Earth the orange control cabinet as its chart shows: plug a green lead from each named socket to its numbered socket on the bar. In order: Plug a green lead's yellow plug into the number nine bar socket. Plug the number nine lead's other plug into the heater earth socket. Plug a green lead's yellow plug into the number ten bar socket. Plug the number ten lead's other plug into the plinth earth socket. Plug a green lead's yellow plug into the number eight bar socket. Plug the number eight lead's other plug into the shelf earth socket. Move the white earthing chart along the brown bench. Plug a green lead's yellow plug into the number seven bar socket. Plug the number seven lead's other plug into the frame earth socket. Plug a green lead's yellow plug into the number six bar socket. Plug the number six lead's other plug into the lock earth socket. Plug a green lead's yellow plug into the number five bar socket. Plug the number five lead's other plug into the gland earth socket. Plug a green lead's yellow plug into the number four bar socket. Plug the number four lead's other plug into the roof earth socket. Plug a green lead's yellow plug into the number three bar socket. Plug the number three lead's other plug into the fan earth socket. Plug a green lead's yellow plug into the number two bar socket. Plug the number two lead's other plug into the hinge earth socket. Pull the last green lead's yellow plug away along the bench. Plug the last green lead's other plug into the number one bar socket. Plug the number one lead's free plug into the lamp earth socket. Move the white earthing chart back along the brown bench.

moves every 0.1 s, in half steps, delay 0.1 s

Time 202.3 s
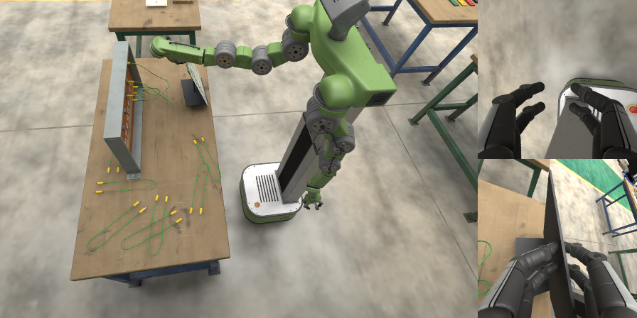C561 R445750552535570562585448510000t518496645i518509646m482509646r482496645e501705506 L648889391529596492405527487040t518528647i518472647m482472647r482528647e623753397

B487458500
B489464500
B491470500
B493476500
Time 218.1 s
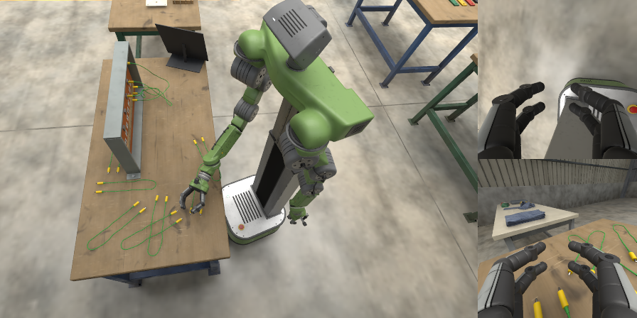C561 R465799349467525409406502535034t518475646i518525647m482525647r482474646e529747459 L620890364529596500411527462040t518528647i518472647m482472647r482528647e594753363

R547522533513472501500
R523512516506484500500e503484497 Le502500501
R507504505
R500500500500498500500
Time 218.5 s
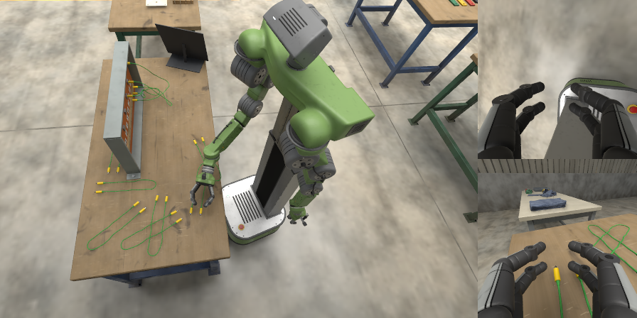C561 R474803355482531406402500518034t518475646i518525647m482525647r482474646e531743460 L620890364529596500411527462040t518528647i518472647m482472647r482528647e594753363

hold
R497502501t500501500i500497500m500498500r500501500
R497512501t500504500i500495500m500495500r500504500
R497524503500498500500i500495500m500495500
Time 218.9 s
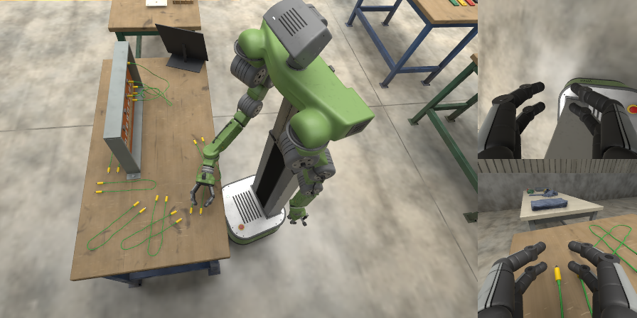C561 R474803355483531406402500518032t518475646i518524647m482524647r482475646e531744460 L620890364529596500411527462040t518528647i518472647m482472647r482528647e594753363

R497536503t500504500i500496500m500496500r500504500
R497540503t500501500i500497499m500497499
R498538504t500510497i500484495m500485495r500515496
R499536502501498498500t500500501i500499500m500499500r500501500
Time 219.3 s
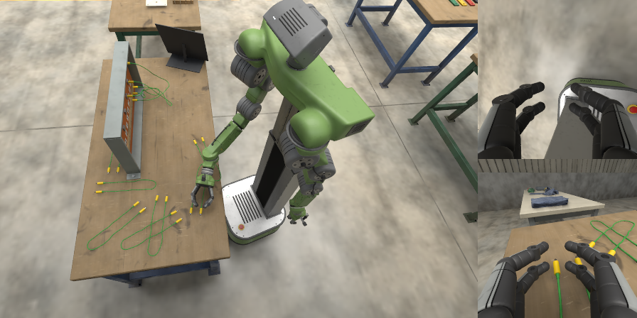C561 R474811355484531406401500517022t518480646i518518646m482519646r482480646e529748457 L620890364529596500411527462040t518528647i518472647m482472647r482528647e594753363

R499526502t500507498i500490497m500490497r500510497
R497516501t500497501i500507502m500507502r500495502
hold
Ri500508502
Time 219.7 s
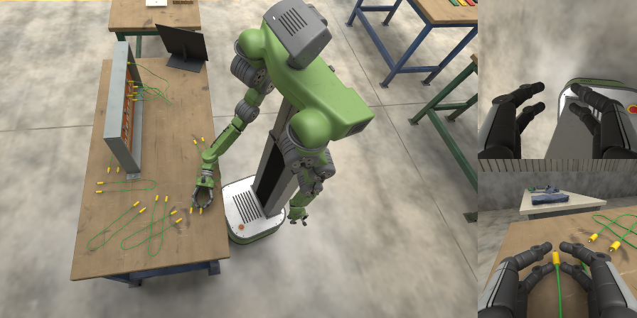C561 R474816356485531406401500516013t518484645i518513645m482514645r482485645e528750456 L620890364529596500411527462040t518528647i518472647m482472647r482528647e594753363

R500500500t500498501m500503501
hold
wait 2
R497502501
R497504501
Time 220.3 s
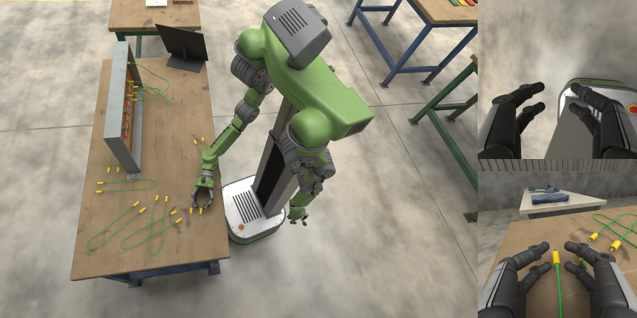C561 R474816356485531406401500516022t518481647i518519646m482518646r482482646e528750456 L620890364529596500411527462040t518528647i518472647m482472647r482528647e594753363

R497504501
Rm500501501
hold
Rm500502501
Rm500488498r500510500
Rm500483493r500516494
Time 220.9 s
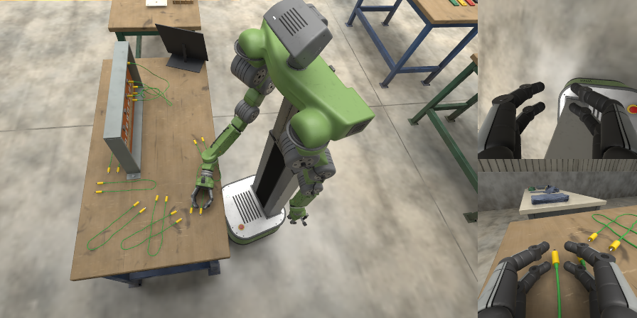C561 R473816356485531406401500516022t518481647i518519646m482517647r482482647e527750456 L620890364529596500411527462040t518528647i518472647m482472647r482528647e594753363

Rm500485494r500514494
Rm500491495
Rr499506497
Rr499506498
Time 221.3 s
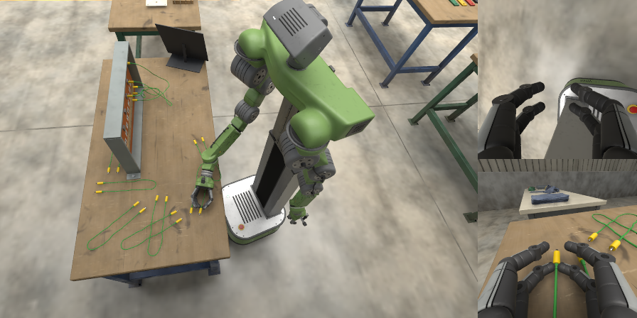C561 R473816356485531406401500516022t518481647i518519646m482507643r482488644e527750456 L620890364529596500411527462040t518528647i518472647m482472647r482528647e594753363

Rm500494497r499506498
Rr499506498
Rr499506498
Rr498506498
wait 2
R499494502
R499482502
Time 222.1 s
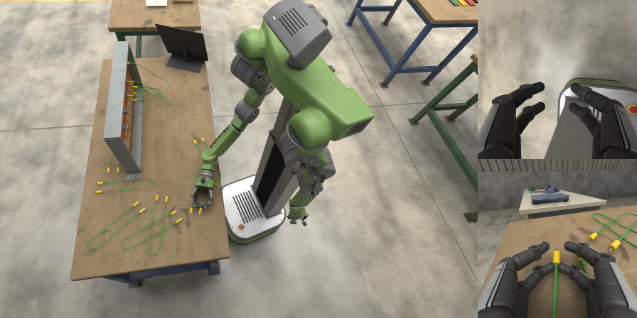C561 R473816356485531406401500516022t518481647i518519646m482507643r482488645e528750456 L620890364529596500411527462040t518528647i518472647m482472647r482528647e594753363

R498464499
R498454499
R500456500
R500466500
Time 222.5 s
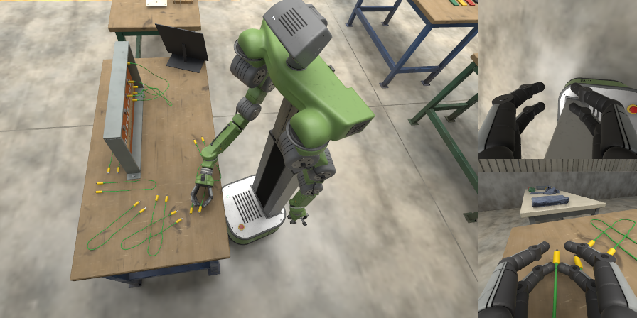C561 R473807356485531406401500516022t518481647i518519646m482507643r482488645e530746458 L620890364529596500411527462040t518528647i518472647m482472647r482528647e594753363

R498480499
hold
hold
hold
Rm500485491r500516492
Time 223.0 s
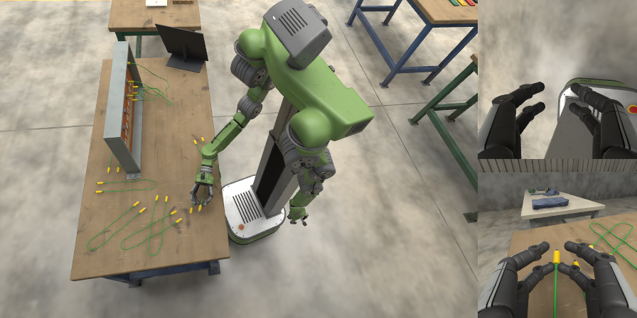C561 R473805356485531406401500516022t518481647i518519646m482507643r482488645e531745459 L620890364529596500411527462040t518528647i518472647m482472647r482528647e594753363

hold
hold
Rr500515493
hold
hold
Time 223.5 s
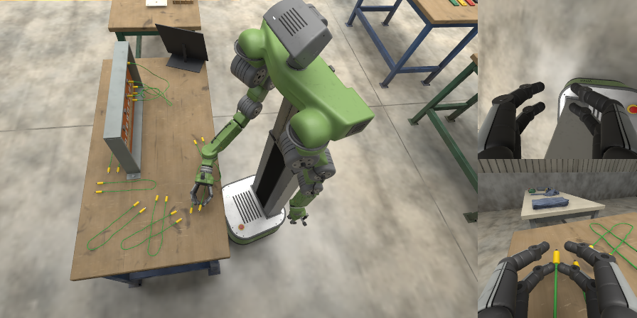C561 R473805356485531406401500516022t518481647i518519646m482507643r482489644e531745459 L620890364529596500411527462040t518528647i518472647m482472647r482528647e594753363

hold
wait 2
R491492507497512492500
R480480516493524480500
R468470524486536470500
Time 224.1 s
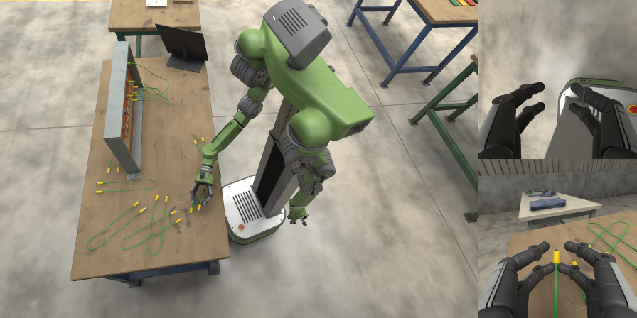C561 R471803357479530407403507524022t518481647i518519646m482507643r482489644e532744460 L620890364529596500411527462040t518528647i518472647m482472647r482528647e594753363

R455464531482546466500
R449468539483552467500
R445470544485558470500
R443478554487562475500
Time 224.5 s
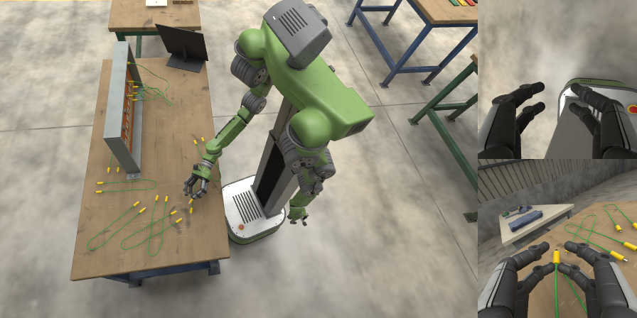C561 R460796365453527416423533554022t518481647i518519646m482507643r482489644e537742466 L620890364529596500411527462040t518528647i518472647m482472647r482528647e594753363

R443490569491564479500
R446500582498564484500
R448502593505564489500
R453504606509566493500
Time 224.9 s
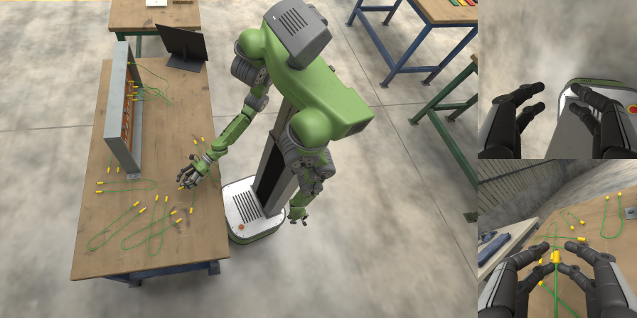C561 R448796386422534448464542583022t518481647i518519646m482507643r482489644e541751475 L620890364529596500411527462040t518528647i518472647m482472647r482528647e594753363

R461510618512566496500
R472512623515564500500
R480512626520562500500
R492512627522560499500
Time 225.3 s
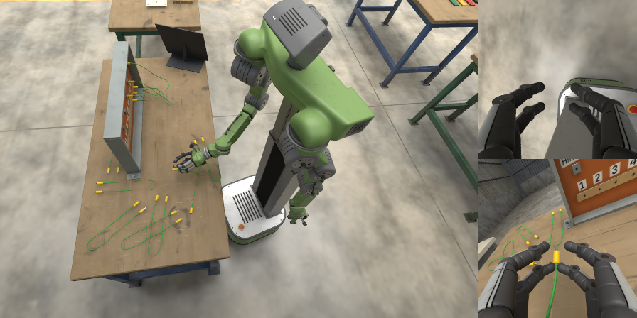C561 R442798409409539485499534594022t518481647i518519646m482507642r482489644e541751479 L620890364529596500411527462040t518528647i518472647m482472647r482528647e594753363

R503512627522558499500
R512512626522556499500
R520510628522556499500
R530506625520556498500
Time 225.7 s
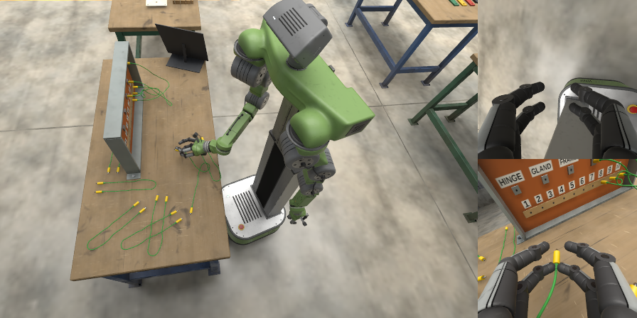C561 R445800438412540527537520591022t518481647i518519646m482507642r482489644e542750479 L620890364529596500411527462040t518528647i518472647m482472647r482528647e594753363

R538506620520556498500
R549506616521556496500
R556506615519556495500
R562504604517554496500
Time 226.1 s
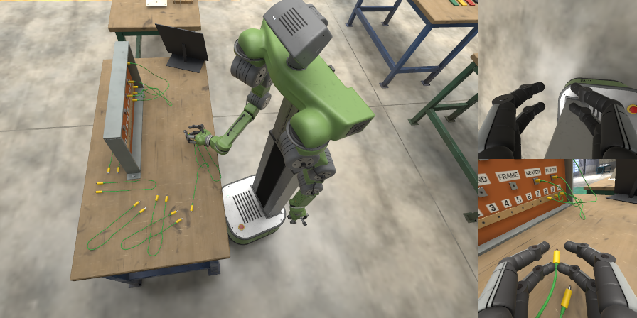C561 R456801464431536563570508571022t518481647i518519646m482507642r482489644e545750478 L620890364529596500411527462040t518528647i518472647m482472647r482528647e594753363

R563504592515550495500
R554502568512540496500
R541502547510530498500
R522502525505518498500
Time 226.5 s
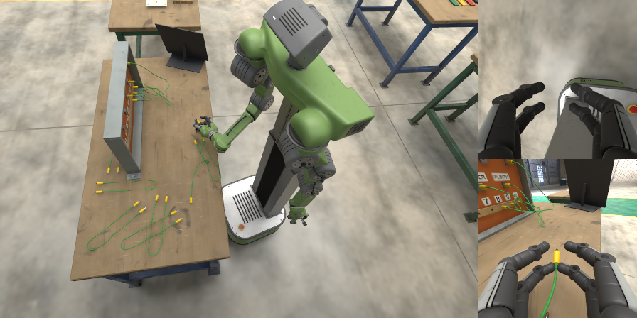C561 R468802479453531583587501549022t518481647i518519646m482507642r482489644e548749475 L620890364529596500411527462040t518528647i518472647m482472647r482528647e594753363

hold
hold
hold
hold
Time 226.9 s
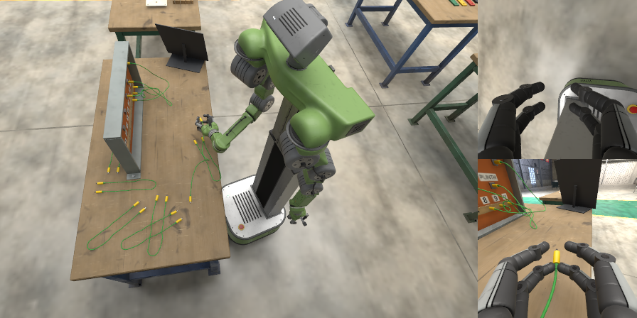C561 R469802480456531584589500546022t518481647i518519646m482507642r482489644e548750475 L620890364529596500411527462040t518528647i518472647m482472647r482528647e594753363

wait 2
R497500497 B500499499
R496500494 B499498499
R497500492 B498497498
R498500490 B498496498
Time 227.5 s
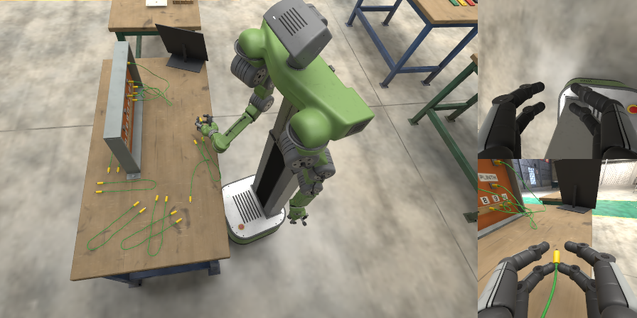C561 R469802480456531585589500546022t518481647i518519646m482507643r482489644e547750475 L620890364529596500411527463040t518528647i518472647m482472647r482528647e594753364

R496500488500498500500 B498496498
R495500485 B498495497
R494500482 B497494496
R493500480500498500500 B497493496
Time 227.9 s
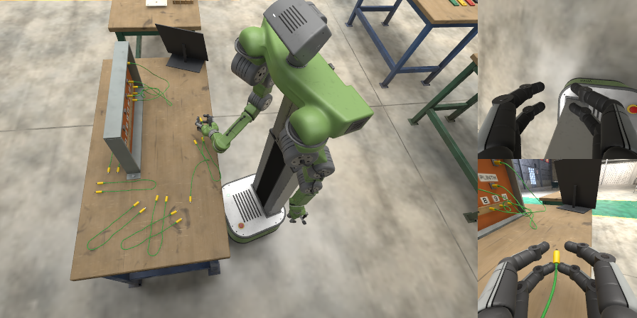C561 R469802480456531584589500546022t518481647i518519646m482507643r482489644e545750478 L620890366529596500411527463040t518528647i518472647m482472647r482528647e593753366

R494500478 B497492496
R494500476500498500500 B496492495
R493500474500498500500 B496491495
R494500472500498500500 B495490494
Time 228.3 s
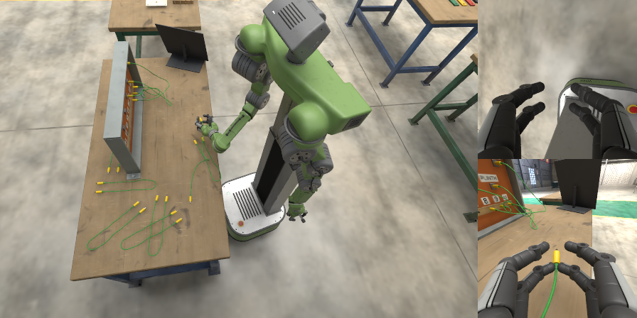C561 R469802480456531584589500546022t518481647i518519646m482507643r482489644e542751481 L619890369529596499411527465040t518528647i518472647m482472647r482528647e593753369

R493500469500498500500 B495489494
R491502469 B495489494
R491500467500498500500 B495489494
R492500465500496500500 B494488493
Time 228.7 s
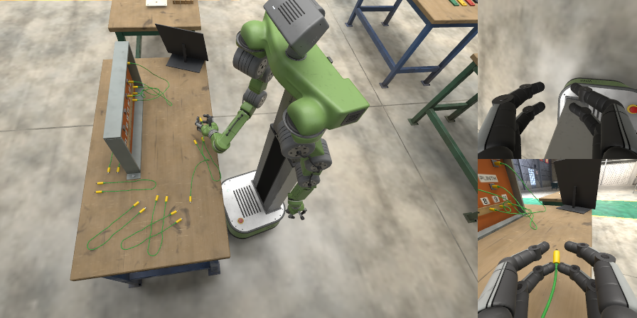C561 R469802480456530585589500546022t518481647i518519646m482507643r482489644e539753484 L618890373529596499410527466040t518528647i518472647m482472647r482528647e592753374

R492500463 B494487492
R491500461498498499500 B494487492
R491500461498496499500 B494486492
R491500459 B493486492
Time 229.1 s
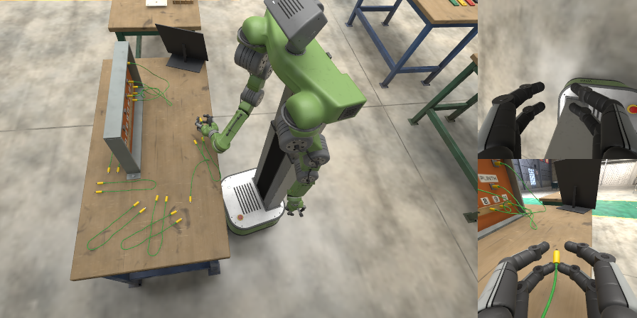C561 R469802480456531584589501546022t518481647i518519646m482507643r482489644e536754487 L618890378529596498409527468040t518528647i518472647m482472647r482528647e592753379

R491500459501496498500 B493485492
R489500458 B493485491
R489500456500496500500 B493485491
R491500457 B493485491
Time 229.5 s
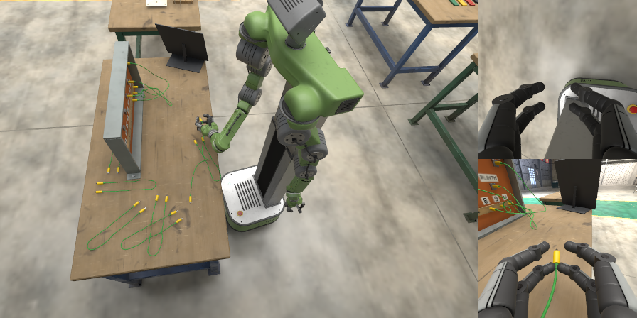C561 R469802480456530584589500546022t518481647i518519646m482507643r482489644e533755489 L617890384529596497408527471040t518528647i518472647m482472647r482528647e591753385

R491500455500496500500 B493484491
R489500453498496499500 B493484491
R489500453498496499500 B492484491
R491500454500496500500 B492484491
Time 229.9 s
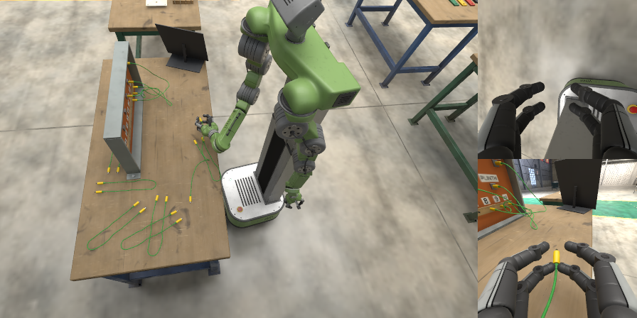C561 R469802480456531584589500546022t518481647i518519646m482507643r482489644e531755490 L617890389529596497408527473040t518528647i518472647m482472647r482528647e591753392

R492500456500496500500 B492484490
R492500454498496499500 B493484490
R490500454 B493484491
R489500454500496500500 B493484491
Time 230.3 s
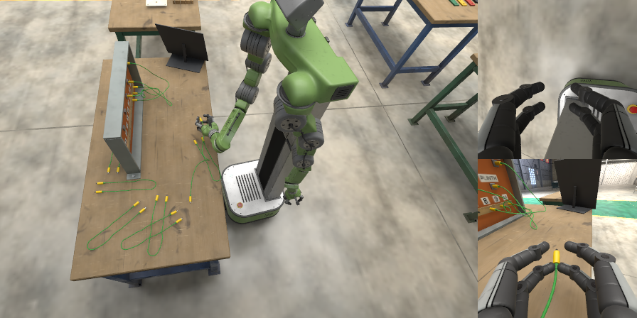C561 R469802480456531584589500546022t518481647i518519646m482507643r482489644e529754491 L616890395529596496407527476040t518528647i518472647m482472647r482528647e590753399

R489500454500496500500 B492484491
R490500456500496500500 B492484491
R492500457498496500500 B493485491
R492500457498496500500 B493485491
